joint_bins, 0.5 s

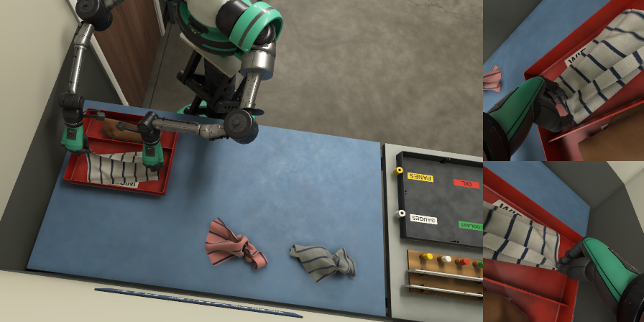R joints 73 24 -86 61 70 -45 10, 631 -89 881, -6 -4 -100, 87 49 -7, 0, tips 14 46 124, 23 51 126, 4 47 125, -13 47 122, -28 49 109. L joints 76 35 -98 95 54 -79 106, 478 110 859, -22 -18 -96, -76 -58 29, 31, tips 15 -23 124, 21 -70 125, 4 -70 125, -13 -70 121, -28 -72 109. Torso joints 328. Base. Camera 655 625 2083, -31 -19 -93, -66 75 7

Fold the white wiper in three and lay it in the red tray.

128 128 128 128 128 128 128 0 128 128 128 128 128 128 128 128 128 128 128 128 128 128 128 125 122 130 124 127 120 145 65 128 125 128 128 130 128 128 129 128 128 134 128 128 133 128 128 128 128 128
